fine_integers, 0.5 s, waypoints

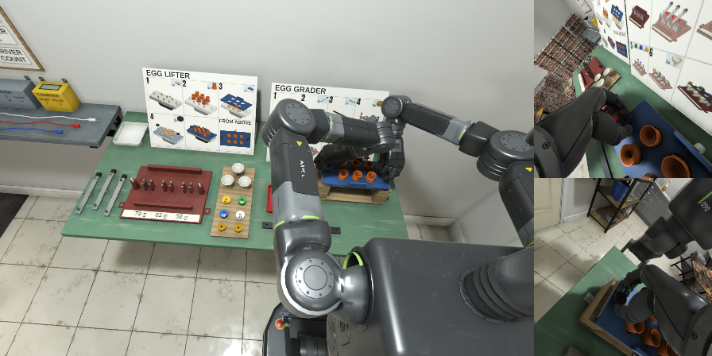R 475 -103 124, 1 1 -100, -99 -12 -1, 18, tips 14 30 124, 24 64 125, 5 63 124, -10 40 63, -21 39 57. L 476 96 124, 1 0 -100, -23 -97 0, 18, tips 15 -31 124, 23 -64 125, 6 -63 124, -10 -40 63, -21 -39 57. Base. Camera -103 303 842, 58 0 -81, 6 -100 4
47510,-10325,12354,-23364,20792,-63,1846,1387,2981,12395,2352,6357,12488,548,6297,12415,-951,4015,6311,-2094,3935,5667,47606,9564,12404,31208,-3595,97,1833,1540,-3054,12358,2330,-6443,12477,587,-6332,12370,-979,-4003,6343,-2103,-3921,5667,0,0,0

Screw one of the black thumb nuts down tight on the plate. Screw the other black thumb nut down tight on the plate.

47463,-10379,12351,-7780,30337,9,346,1734,5044,11712,2233,5424,12190,594,5601,12136,-948,4018,5847,-2087,3993,5353,47593,9643,12528,24013,-20308,37,262,1720,-5558,11375,2146,-5178,12088,524,-5296,12004,-976,-4016,5883,-2091,-4043,5375,-6,-2,0
